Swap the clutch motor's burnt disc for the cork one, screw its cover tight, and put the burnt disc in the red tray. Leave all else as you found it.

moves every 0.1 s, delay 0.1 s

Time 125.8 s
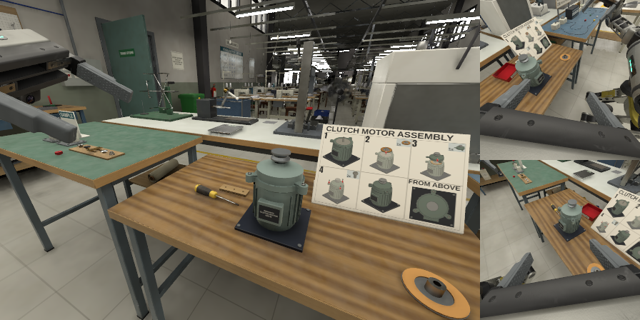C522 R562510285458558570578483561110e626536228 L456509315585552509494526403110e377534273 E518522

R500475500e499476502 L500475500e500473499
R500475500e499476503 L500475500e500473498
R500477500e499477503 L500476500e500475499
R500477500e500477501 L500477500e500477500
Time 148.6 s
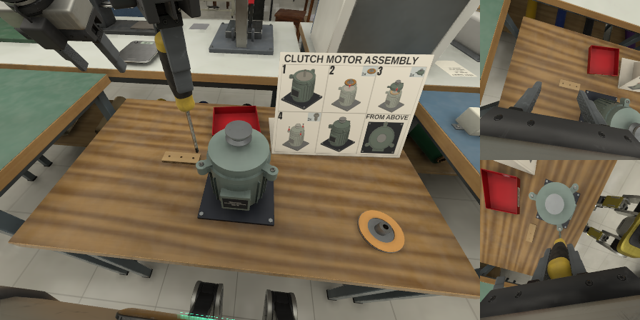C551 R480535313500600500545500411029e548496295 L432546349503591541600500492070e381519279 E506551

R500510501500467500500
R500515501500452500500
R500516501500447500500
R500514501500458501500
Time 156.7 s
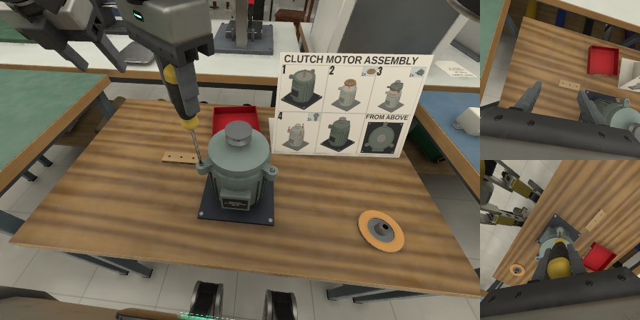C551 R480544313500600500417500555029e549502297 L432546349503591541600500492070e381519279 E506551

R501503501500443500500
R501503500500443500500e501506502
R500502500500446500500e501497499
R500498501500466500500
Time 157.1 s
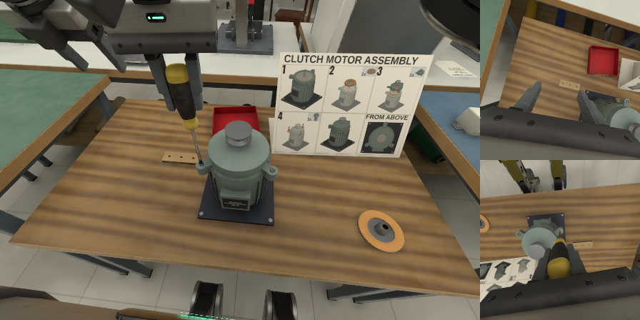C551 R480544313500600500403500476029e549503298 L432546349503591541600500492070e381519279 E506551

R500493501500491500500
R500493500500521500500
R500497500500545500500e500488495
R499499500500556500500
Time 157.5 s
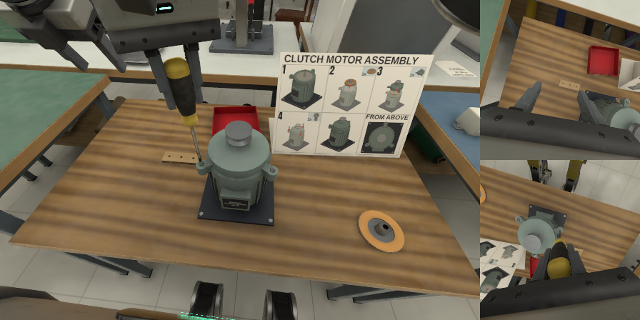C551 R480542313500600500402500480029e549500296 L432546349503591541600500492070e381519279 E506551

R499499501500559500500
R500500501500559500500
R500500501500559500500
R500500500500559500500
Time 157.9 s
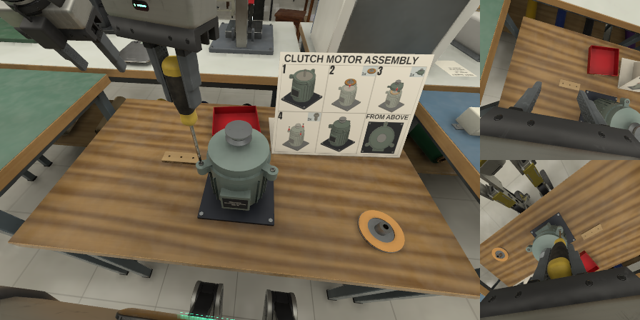C551 R480542313500600500421500562029e549496294 L432546349503591541600500492070e381518279 E506551

R500499500501558500500e500486493
R500500500501558500500
R500499501500559500500
R500500501500559501500
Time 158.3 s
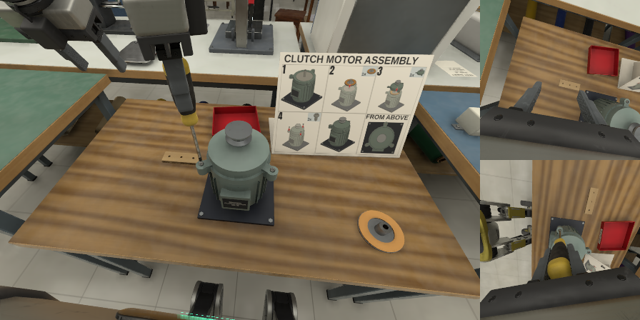C551 R480542313500600500497500600029e548491292 L432546349503591541600500492070e381519279 E506551

R500500501500559500500
R501500500500558500500
R500499500500558500500
R501499500500559500500
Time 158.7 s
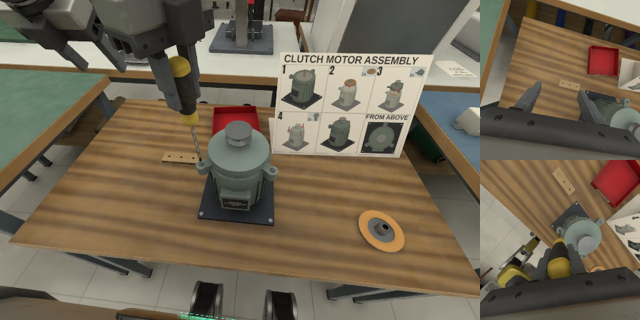C551 R480542313500600500567500574029e548487289 L432546349503591541600500492070e381519279 E506551

R501500500500559500500
R501500500500558500500
R501500499500558500500
R500499499500559500500
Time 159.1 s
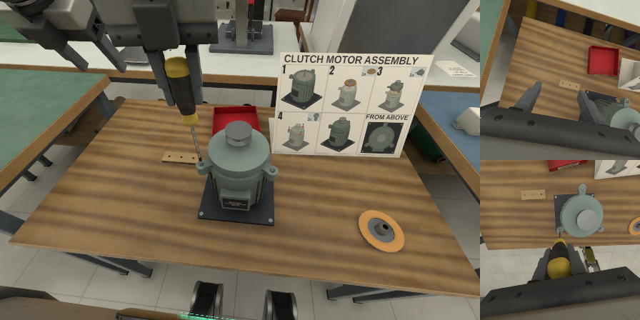C551 R480542313500600500600500497029e546482285 L432546349503591541600500492070e381519279 E506551

R500499500500559500500e490486484
R500500500500559500500
R500501499500554500500
R500504499500534500500
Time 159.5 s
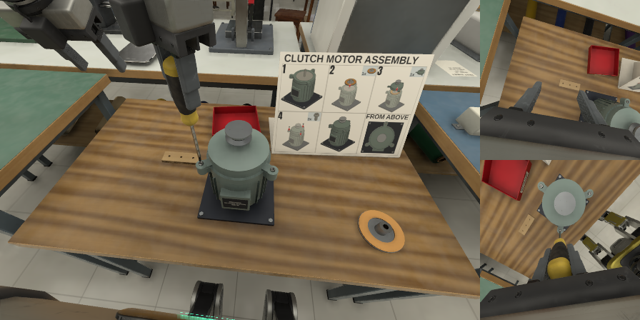C551 R480542313500600500553500415029e542475277 L432546349503591541600500492070e381518279 E506551

R500508499
R500507500500502500500
hold
hold
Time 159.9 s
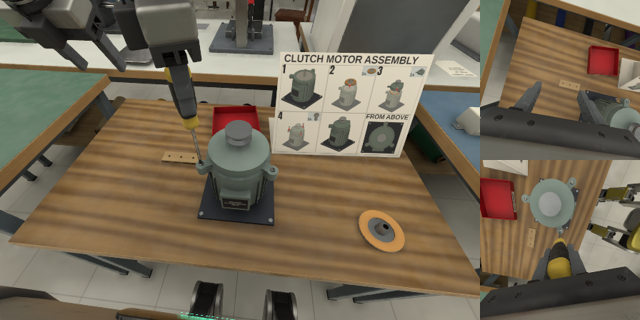C551 R480544313500600500535501406029e541474277 L432546349503591541600500492070e381518279 E506551

R500503501500476500500
R500503501500452500500
R500503501500443500500
R500503501500442500500
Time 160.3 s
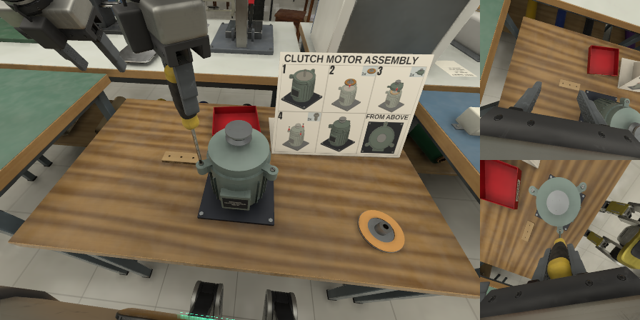C551 R480544313500600500563500423029e543477280 L432546349503591541600500492070e381518279 E506551

R500503501500441500500
R500503501500441500500e506513513
R500503501500441500500
R500503501500441500500
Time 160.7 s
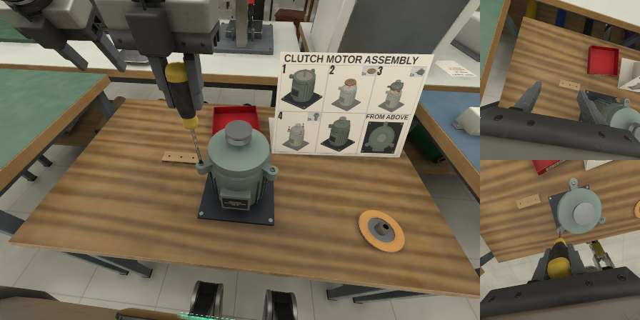C551 R480544313500600500600500497029e546482285 L432546349503591541600500492070e381519279 E506551

R500503501500442500500
R500503501500442500500
R500503501500441500500
R500503501500441500500e502512508
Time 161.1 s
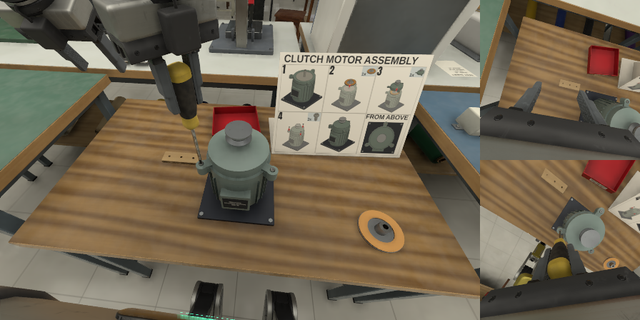C551 R480544313500600500560500580029e548490291 L432546349503591541600500492070e381519279 E506551

R500503501500442500500
R500503500500442500500
R500503500500441500500
R500503500500441500500
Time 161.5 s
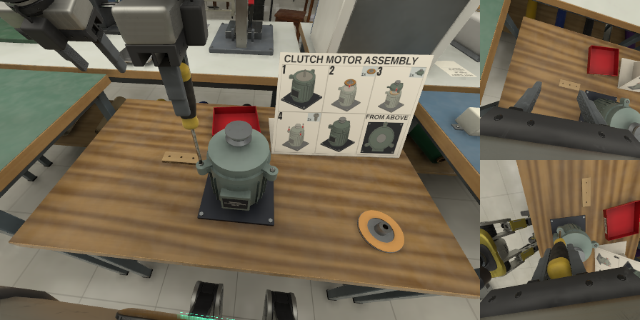C551 R480544313500600500490500600029e549493293 L432546349503591541600500492070e381519279 E506551

R500503500500442500500
R500503500500442500500
R500503500500441500500
R501503501500441500500e501510504
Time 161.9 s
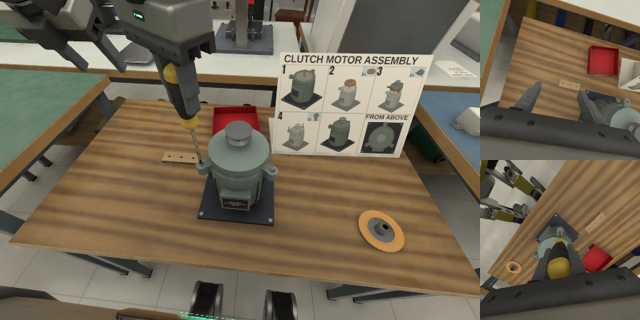C551 R480544313500600500419500558029e549499296 L432546349503591541600500492070e381519279 E506551

R501503501499441500500
R501502501499445500500
R500498500500465500500
R500493500500491500500
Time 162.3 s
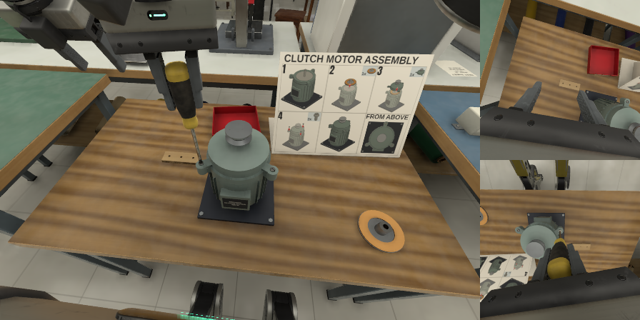C551 R480544313500600500404500472029e549503297 L432546349503591541600500492070e381519279 E506551

R500493500500521500500
R500497500500545500500
R500499501500557500500
R499500501500559500500e500488495
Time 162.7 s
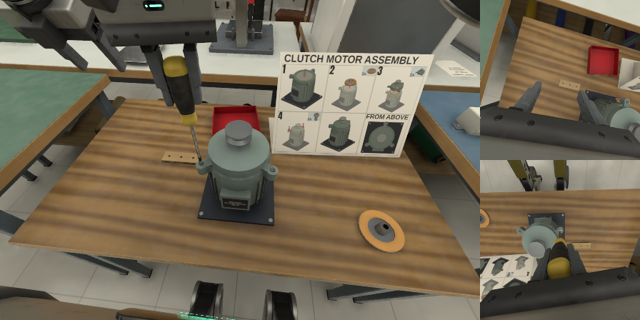C551 R480542313500600500400500501029e549501297 L432546349503591541600500492070e381518279 E506551

R499500500500559501500
R500500500501558501500
R500499501500558500500
R500499501500559500500
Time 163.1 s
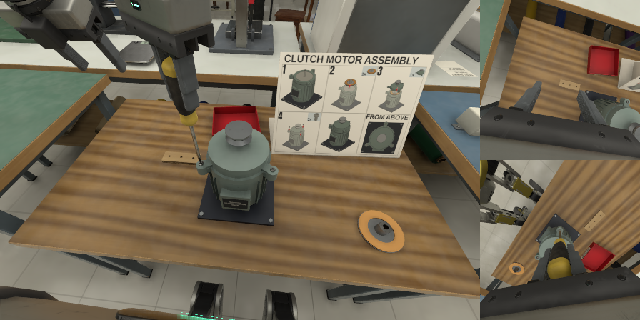C551 R480542313500600500436500577029e549496294 L432546349503591541600500492070e381519279 E506551

R500500501500559500500e499486492
R501500501500559500500
R500499500500559500500
R500499500500558500500
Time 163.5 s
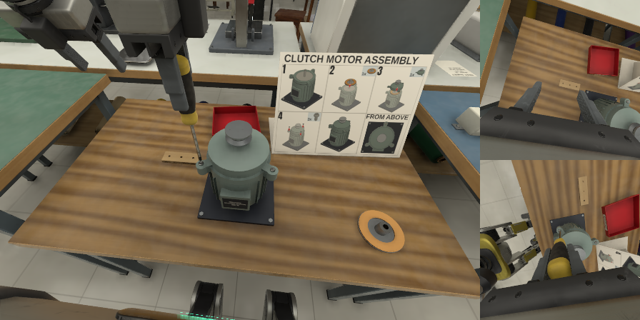C551 R480542313500600500529500596029e548489291 L432546349503591541600500492070e381519279 E506551

R501500500500558500500
R501500500500559500500
R501500500500559500500e495484488
R500500500500558500500
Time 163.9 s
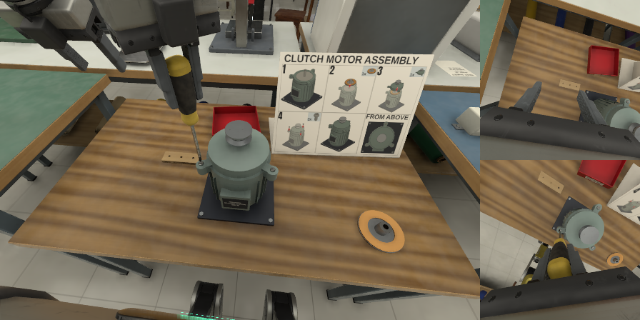C551 R480542313500600500587500549029e548486288 L432546349503591541600500492070e381519279 E506551

R500499500500558500500
R501499500500559500500
R501500500500559500500
R500500499500558500500
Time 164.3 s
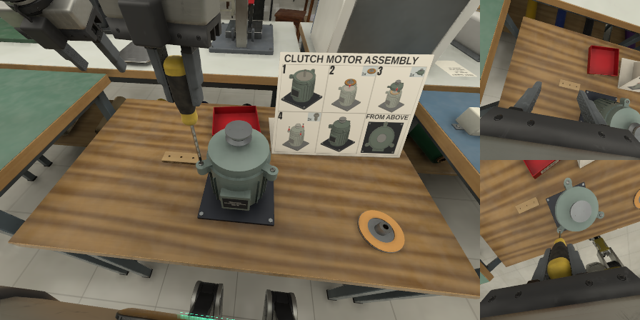C551 R480542313500600500589500454029e545478281 L432546349503591541600500492070e381519279 E506551

R500500499500558500500
R500500499500555500500e488488484
R500504499500535500500
R500509500
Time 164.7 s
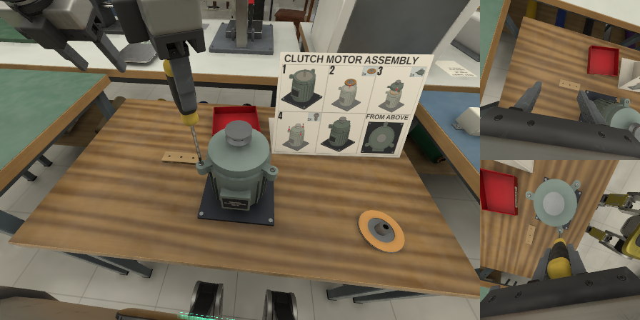C551 R480542313500600501528501404029e541473276 L432546349503591541600500492070e381519279 E506551

hold
R500503500499500500500
hold
hold
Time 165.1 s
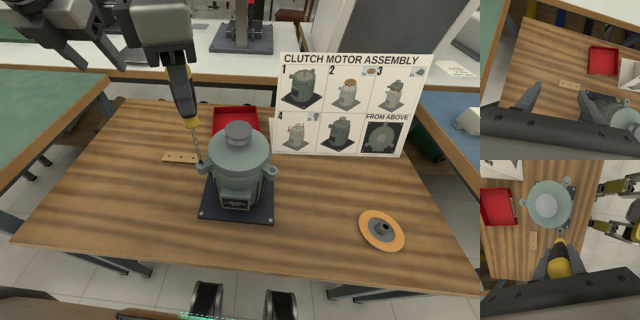C551 R480544313500600500524500403029e541474276 L432546349503591541600500492070e381519279 E506551

R500503500500475500500
R500503500500451500500
R500503501500442500500
R500503501500441500500
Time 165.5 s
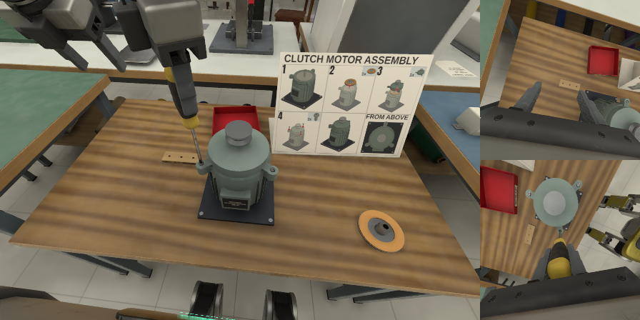C551 R480544313500600500564500423029e544477280 L432546349503591541600500492070e381519279 E506551

R500503501500440500500
R500503501500440500500
R500503501500440500500e505513512
R500503501500440500500
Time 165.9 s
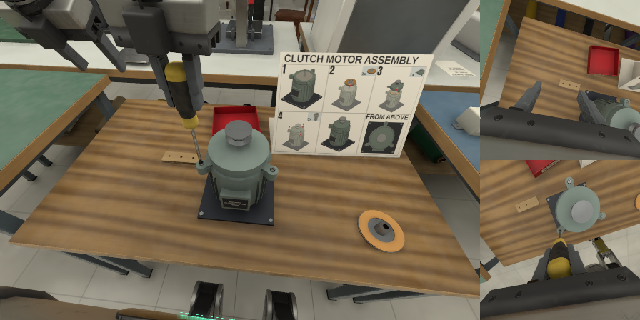C551 R480544313500600500600500499029e547483286 L432546349503591541600500492070e381519279 E506551

R500503501500440500500
R500503501500441500500
R500503501500441500500
R500503501500440500500
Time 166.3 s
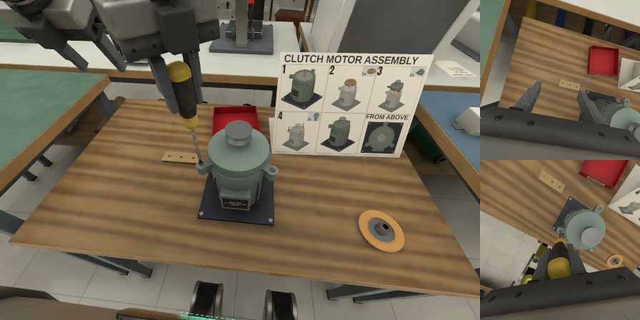C551 R480544313500600500566500575029e548489291 L432546349503591541600500492070e381519279 E506551

R500503500500440500500
R500503500500440500500e502511507
R500503500500440500500
R500503500500441500500
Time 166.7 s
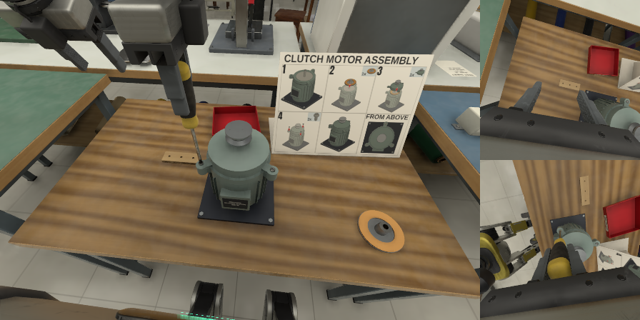C551 R480544313500600500495500600029e549493293 L432546349503591541600500492070e381519279 E506551

R500503500500441500500
R500503501500440500500
R500503501500440500500
R501503501500440501500
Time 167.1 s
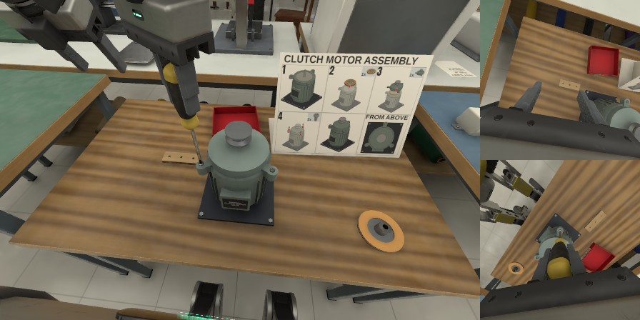C551 R480544313501600500421500561029e549498296 L432546349503591541600500492070e381519279 E506551

R501503500500440501500
R500502500500445500500
R500498501500465500500
R500493501500490500500
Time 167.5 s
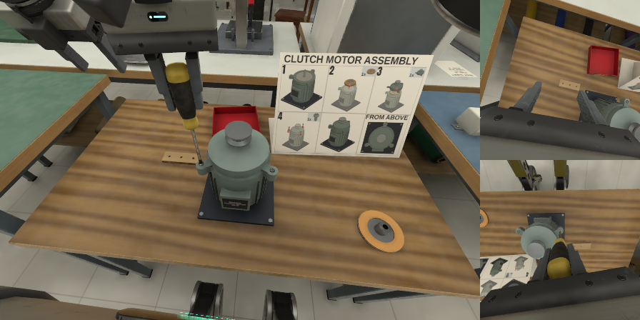C551 R480544312500600500403501475029e549503298 L432546349503591541600500492070e381519279 E506551

R500493500500521500500e500490496
R499497500500545500500
R499499501500556500500
R499499501500559501500
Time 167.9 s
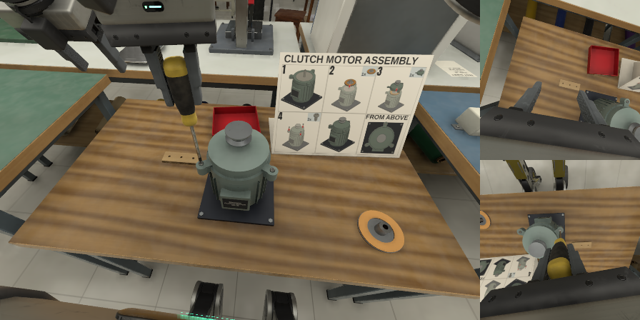C551 R480542313500600500400500503029e549500296 L432546349503591541600500492070e381519279 E506551

R500500500500559500500
R500500500500558500500
R500500501500558500500e500487493
R500499501500559500500
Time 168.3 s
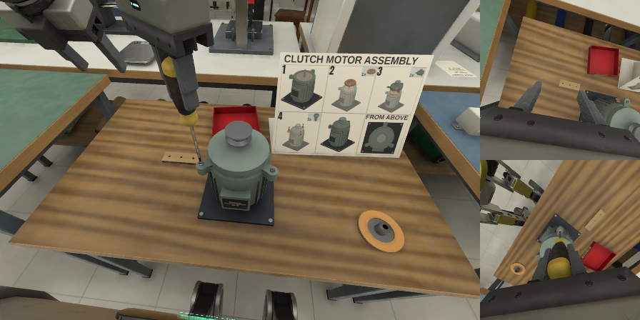C551 R480542313500600500438500578029e549496295 L432546349503591541600500492070e381519279 E506551

R500499501500559500500
R500500500500559500500
R500500500501559500500
R501500500500558500500
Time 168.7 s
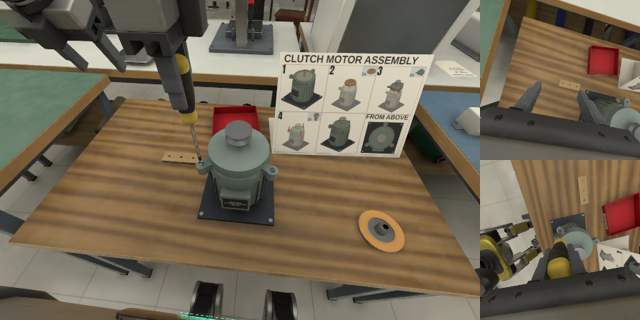C551 R480542313500600500531500595029e548489291 L432546349503591541600500492070e381519279 E506551

R501500500500558500500e498485490
R501499500500559500500
R500499500500559500500
R500500500500558500500
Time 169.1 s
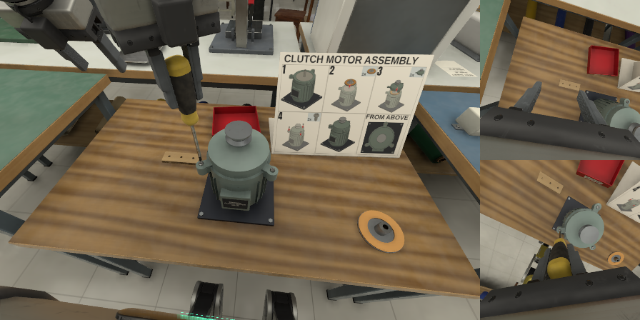C551 R480542313500600500588500547029e547485288 L432546349503591541600500492070e381519279 E506551

R501500500500558500500
R501499499500559500500e493485485
R501499499500559500500
R500500500500559500500
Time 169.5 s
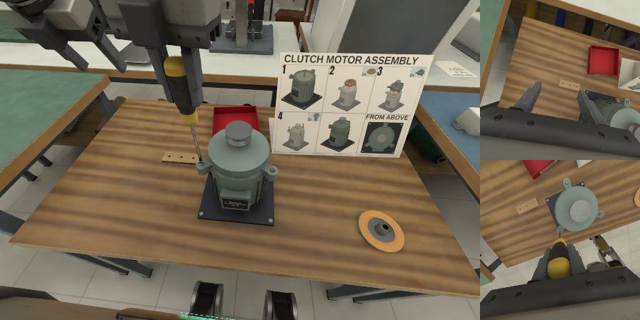C551 R480542313500600500588500453029e544477281 L432546349503591541600500492070e381519279 E506551

R500500500500558500500
R500500500500554500500
R500505499500534500500
R500509499500513500500
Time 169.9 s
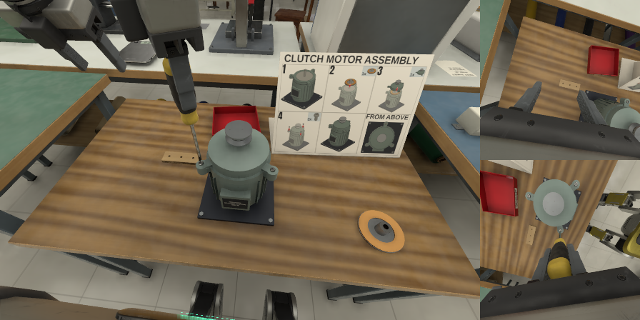C551 R480542313500600501527501404029e541474276 L432546349503591541600500492070e381519279 E506551

R501507500
hold
hold
R500503501500475499500
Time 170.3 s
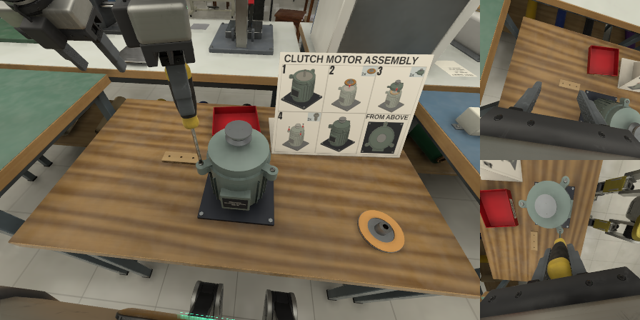C551 R480544313500600501522501402029e541474276 L432546349503591541600500492070e381519279 E506551

R500503501500451499500
R500503501499441500500e509512515
R501503501499440500500
R500503501500440500500
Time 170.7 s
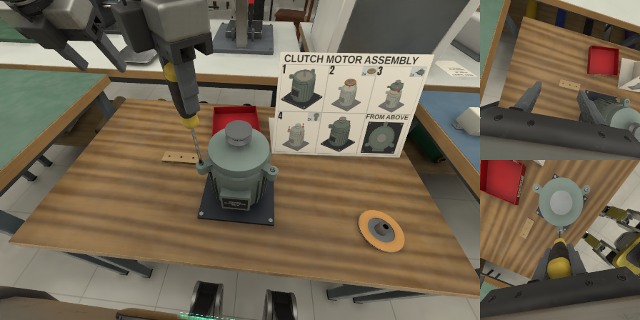C551 R480544313500600500578500437029e544478281 L432546349503591541600500492070e381519279 E506551

R500503501500440500500
R500503501500440500500
R500503501500440500500
R500503501500440500500
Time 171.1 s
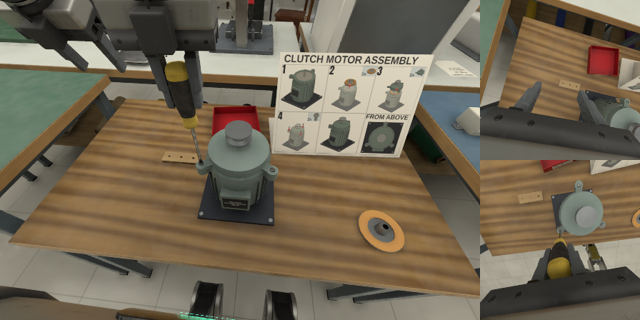C551 R480544313500600500598500519029e547485287 L432546349503591541600500492070e381519279 E506551

R500503501500440500500
R500503501500440500500e504513509
R500503501500440500500
R500503500500440500500
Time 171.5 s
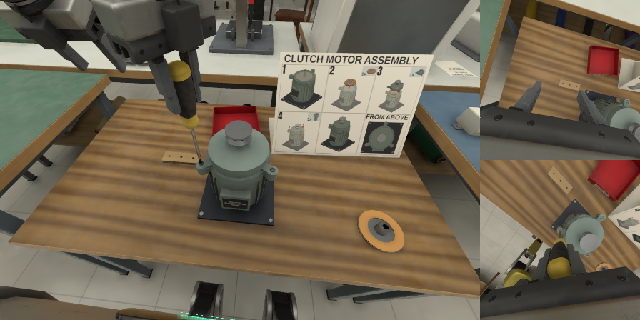C551 R480544313500600500548500588029e548490291 L432546349503591541600500492070e381519279 E506551

R500503500500440500500
R500503500500440501500
R500503501500440501500
R500503501500440500500e501511505
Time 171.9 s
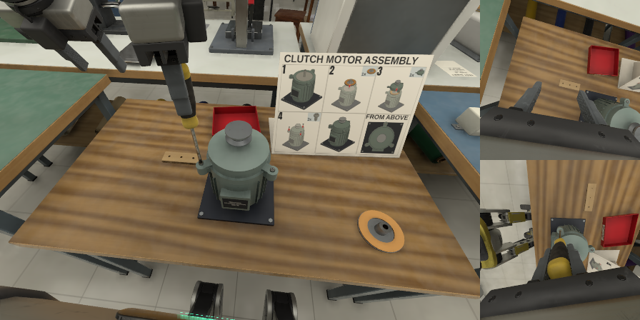C551 R480544313500600500464500593029e549496295 L432546349503591541600500492070e381519279 E506551

R500503500500440500500
R500503500500440500500
R500503500500440501500
R500503501500440501500
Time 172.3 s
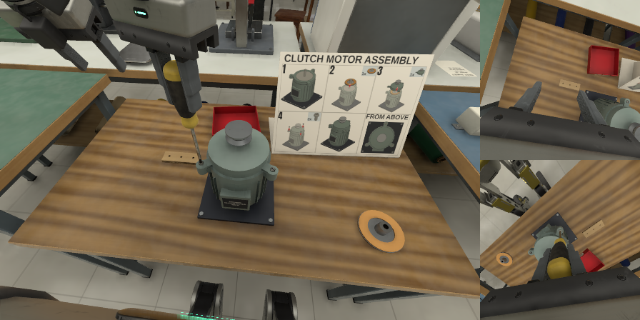C551 R480543313501600500409500542029e549499296 L432546349503591541600500492070e381519279 E506551

R500502501500444500500
R500498500500464500500
R500493500500490500500
R500493500500521501500
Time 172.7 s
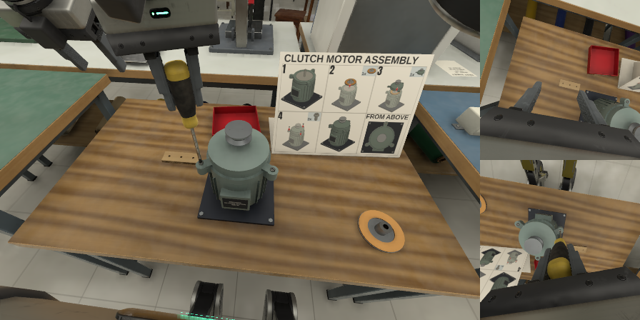C551 R480543312500600500405501470029e549502297 L432546349503591541600500492070e381518279 E506551

R499497500500546501500e501489496
R500499501500557500500
R500499501500559500500
R500500501500558500500
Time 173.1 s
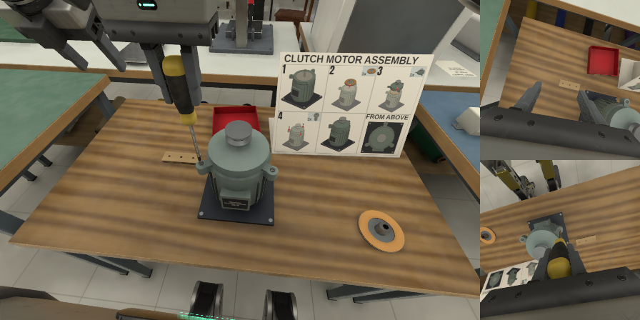C551 R480541313500600500403500524029e549499296 L432546349503591541600500492070e381518279 E506551

R499500501500558500500
R500500501500559500500
R500500500500559501500e500486493
R500500500500558501500
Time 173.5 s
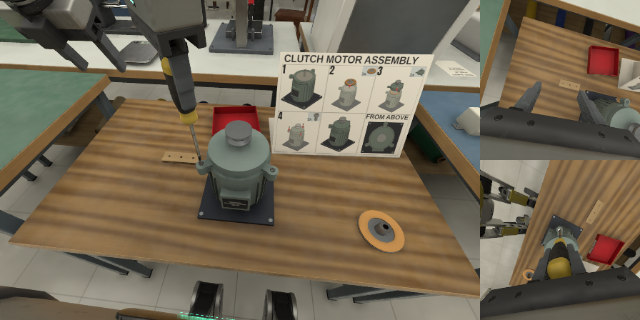C551 R480542313500600500456500590029e549495294 L432546349503591541600500492070e381519279 E506551

R500499500500558500500
R500499500500559500500
R501499501500559500500
R501500500500559500500
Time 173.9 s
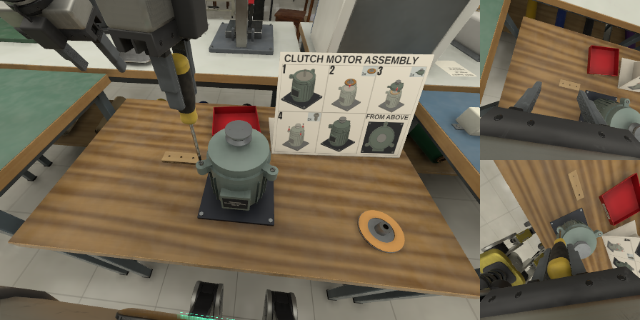C551 R480541313500600500551500586029e548488290 L432546349503591541600500492070e381519279 E506551

R501500500500559500500e496485489
R501500500500558500500
R500499500500558500500
R500500500500559500500
